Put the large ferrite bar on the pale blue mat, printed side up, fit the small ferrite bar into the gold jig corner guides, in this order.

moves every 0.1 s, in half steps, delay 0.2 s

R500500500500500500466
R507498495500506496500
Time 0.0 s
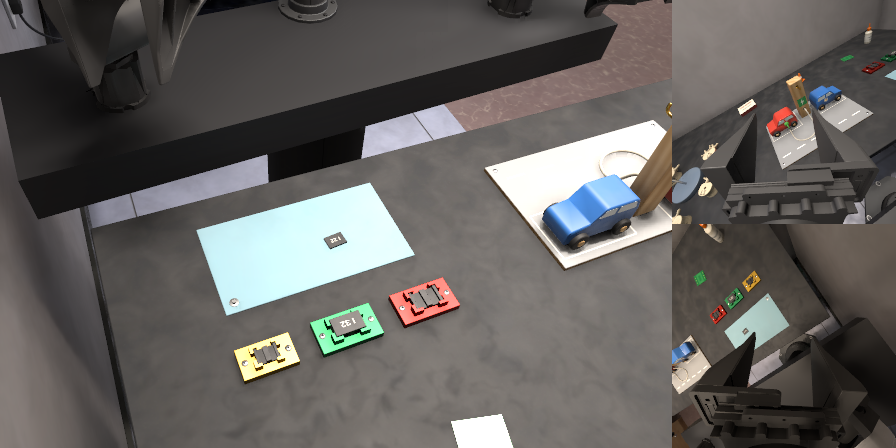C550 R458582353518590461409530528075 L602582408510525404403526497075

R519496488501514492500
R532496478502526486500
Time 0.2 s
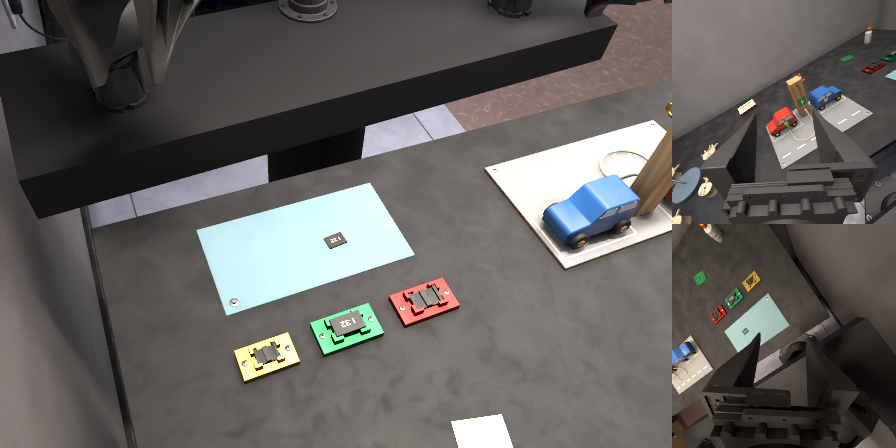C550 R458582353518590461409530528051 L602582408510525404403526497075

R547496468503540475500
R562498463504554467500
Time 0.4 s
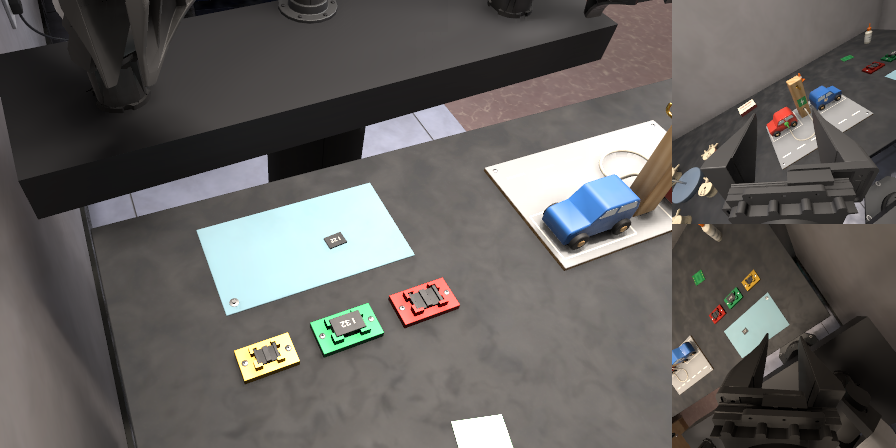C550 R459582353518591463409530529041 L602582408510525404403526497075

R576500457505566459500
R585502454507578453500
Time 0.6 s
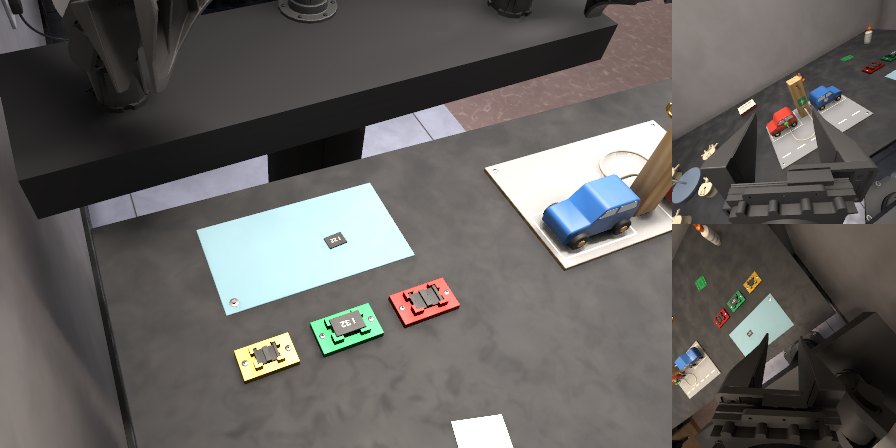C550 R462583352518591463413532537041 L602582408510525404403526497075

R593506449508586447500
R594510447508590445500
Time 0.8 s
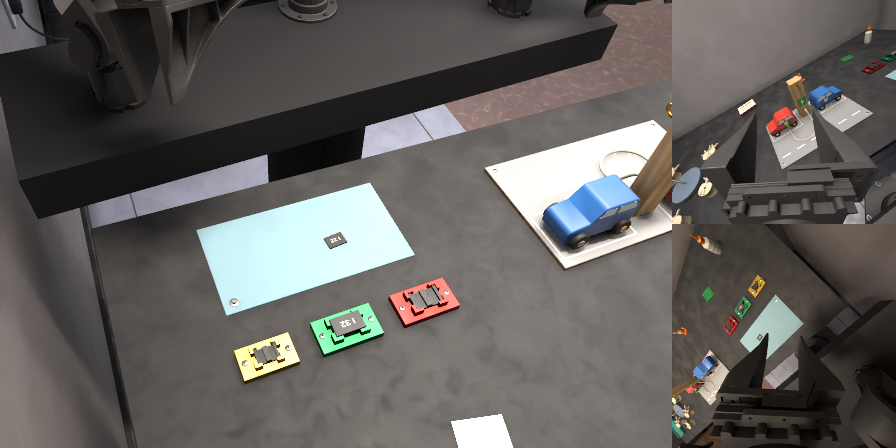C550 R468584348519591464423537552041 L602582408510525404403526497075

R594514445507592443500
R592518443507592443500
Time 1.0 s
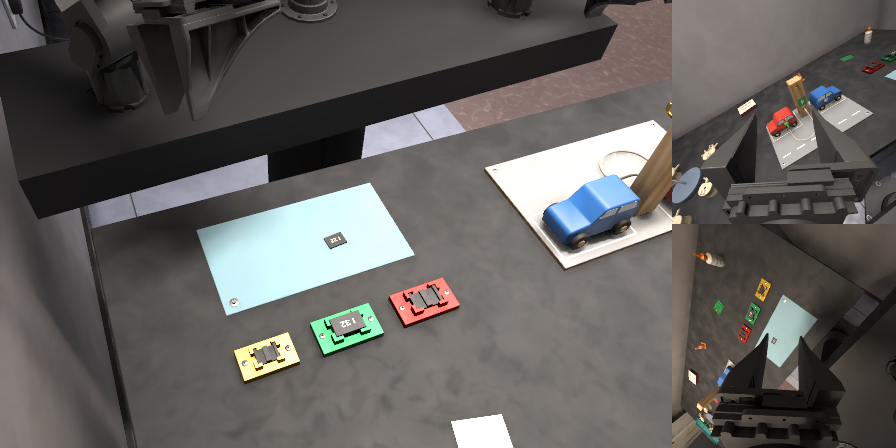C550 R473585346521591463434541563041 L602582408510525404403526497075

R588522441507594441500
R588524443507594441500
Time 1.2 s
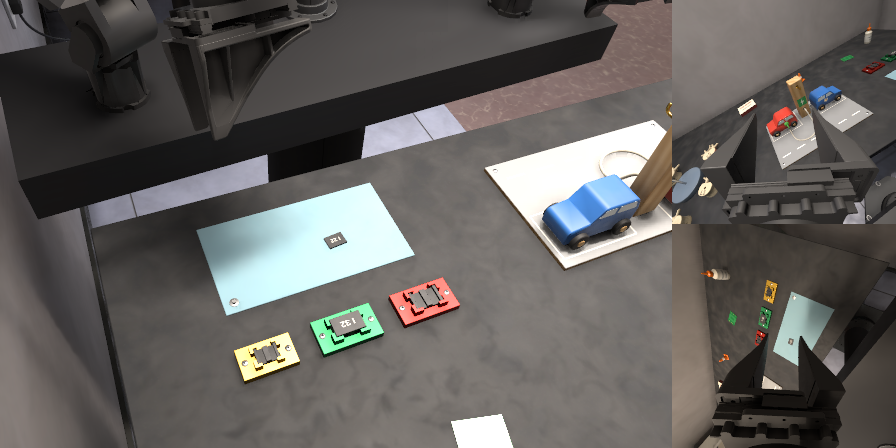C550 R479586343523589462453545576041 L602582408510525404403526497075

R587526448507592441500
R587530448507592443500
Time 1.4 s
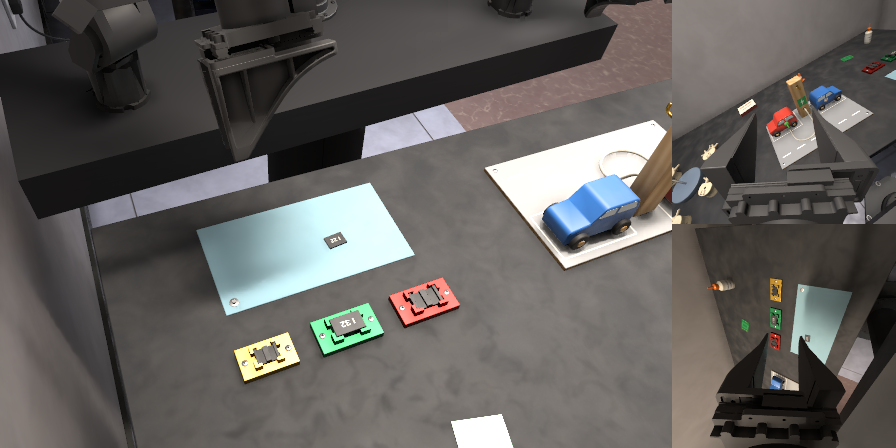C550 R484589339526588460474546585041 L602582408510525404403526497075

R585534448507592443500
R582538446507592443500
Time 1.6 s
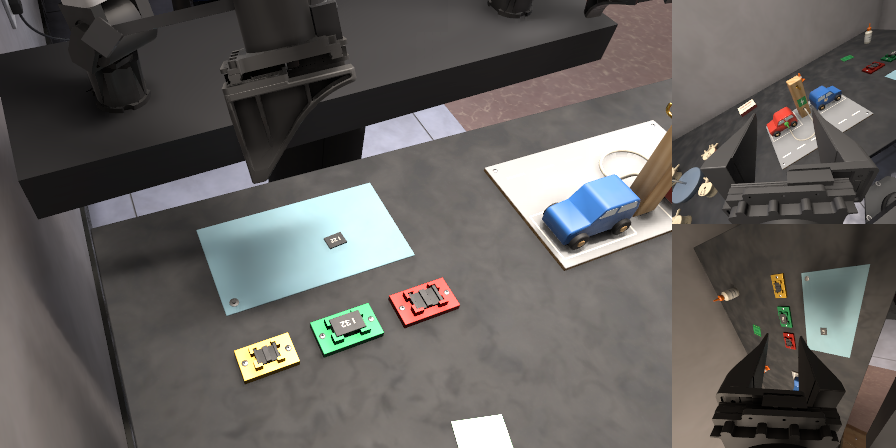C550 R491592335528586457502545589041 L602582408510525404403526497075

R580542446507592443500
R575546449508590445500
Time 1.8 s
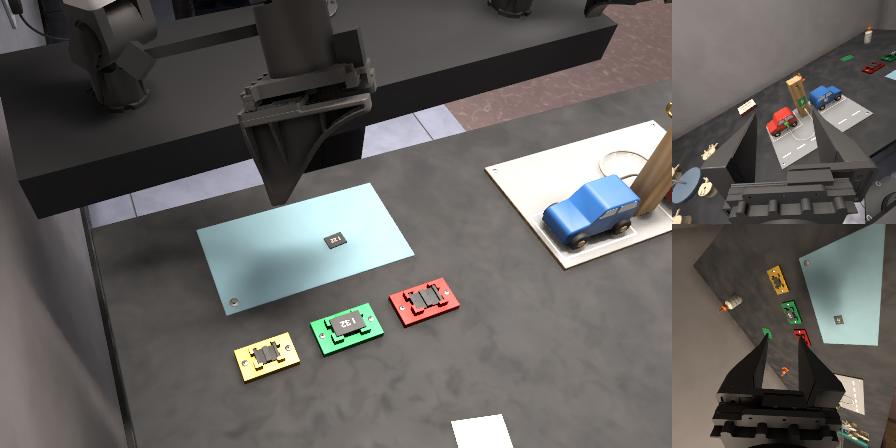C550 R496596332528584454525540588041 L602582408510525404403526497075

R567548454508588445500
R558548459506582449500
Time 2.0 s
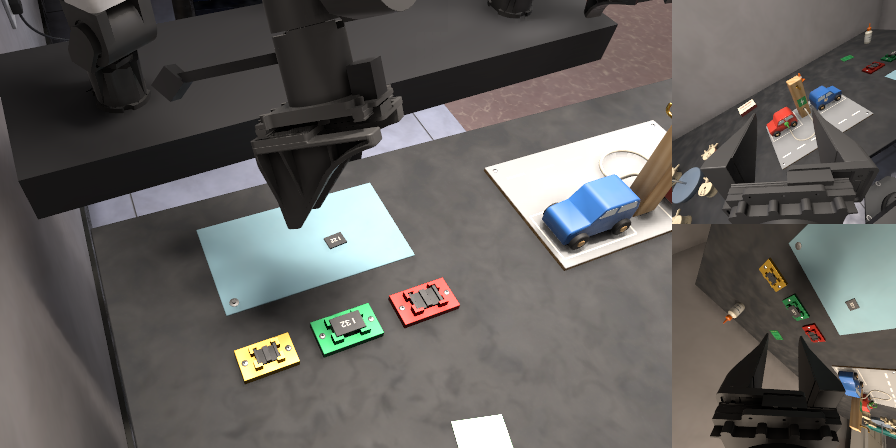C550 R500599330528583452541535584041 L602582408510525404403526497075

R548546464505576453500
R538544467503568457500
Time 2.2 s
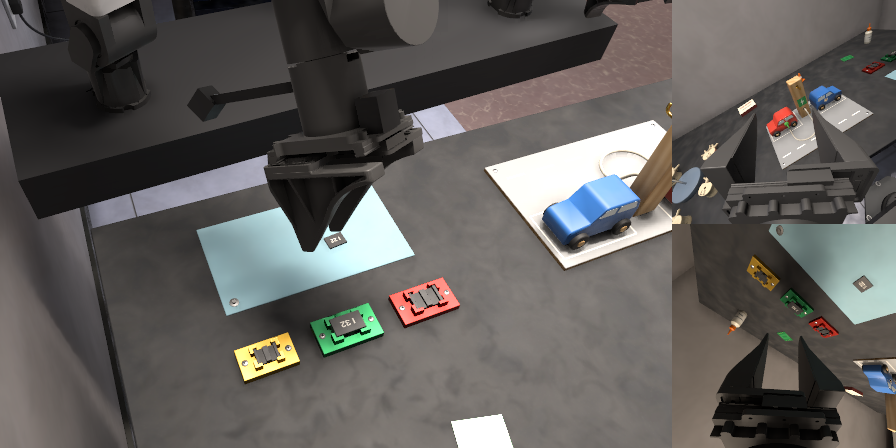C550 R504603327528581449559527576041 L602582408510525404403526497075

R531540470504560461500
R525538473502550468500
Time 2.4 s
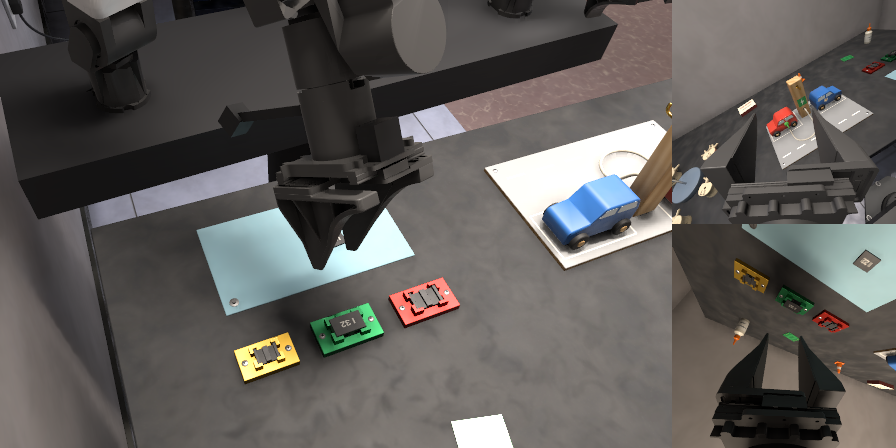C550 R507608325527580446573519565041 L602582408510525404403526497075

R521536475501540474500
R518534480
